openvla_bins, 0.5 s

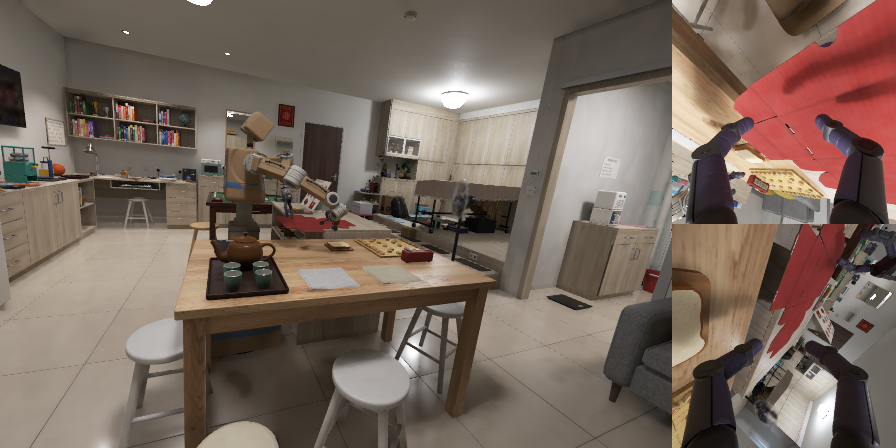R -34 -11 1600, -21 21 96, -42 -90 11, 50, tips 0 -34 146, 0 33 147. L -299 -55 1816, 19 97 -13, 17 10 98, 72, tips 0 45 146, 0 -44 147. Base. Camera 386, 9 -98 -19

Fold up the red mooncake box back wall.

128 128 128 128 128 128 102 128 128 128 128 128 128 128 128 128 128 128 128 147 128 128 128 128 128 128 122 126 172
